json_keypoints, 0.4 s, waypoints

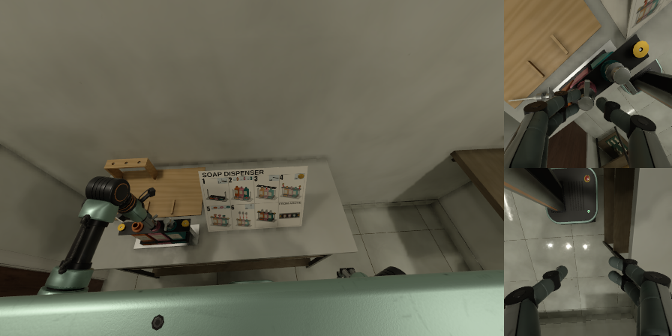R 129 -303 958, 0 0 -100, 100 0 0, 60, tips 0 -39 145, 12 38 146, -12 38 146. L 372 351 1004, 0 0 -100, -68 -74 0, 23, tips 0 21 146, 12 -18 147, -12 -20 146. Base. Camera 122 -3 1685, 56 -3 -83, -5 -100 0
{"right": {"points": [128.7, -302.6, 1078.0, 89.2, -303.0, 957.9, 168.7, -303.0, 958.1], "thumb": [0.0, -38.7, 145.4], "index": [11.5, 37.9, 146.4], "middle": [-11.5, 37.9, 146.4]}, "left": {"points": [372.4, 350.8, 1124.2, 357.7, 334.9, 1004.3, 386.7, 366.4, 1004.2], "thumb": [0.0, 20.5, 145.6], "index": [11.5, -18.2, 146.9], "middle": [-11.5, -20.5, 146.4]}, "base": [0.0, 0.0, 0.000]}

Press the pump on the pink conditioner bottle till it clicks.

{"right": {"points": [128.7, -302.5, 1078.0, 88.9, -302.8, 958.0, 169.0, -302.8, 958.1], "thumb": [0.0, -39.0, 145.4], "index": [11.5, 39.0, 146.6], "middle": [-11.5, 39.0, 146.6]}, "left": {"points": [372.3, 350.9, 1124.2, 365.1, 343.0, 1004.3, 379.2, 358.4, 1004.2], "thumb": [0.0, 14.5, 144.8], "index": [11.5, -12.2, 146.9], "middle": [-11.5, -14.3, 146.4]}, "base": [0.0, 0.1, 0.000]}
